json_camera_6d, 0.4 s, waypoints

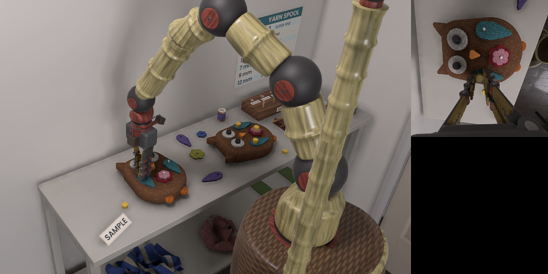R -209 110 1514, -8 80 59, 77 42 -48, 18. Base. Camera 1085, 7 -80 -59
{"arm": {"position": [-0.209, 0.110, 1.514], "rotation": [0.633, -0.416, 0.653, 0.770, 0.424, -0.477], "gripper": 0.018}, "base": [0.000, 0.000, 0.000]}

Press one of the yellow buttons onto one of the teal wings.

{"arm": {"position": [-0.210, 0.111, 1.514], "rotation": [0.633, -0.419, 0.651, 0.770, 0.423, -0.477], "gripper": 0.034}, "base": [0.000, -0.001, 0.000]}
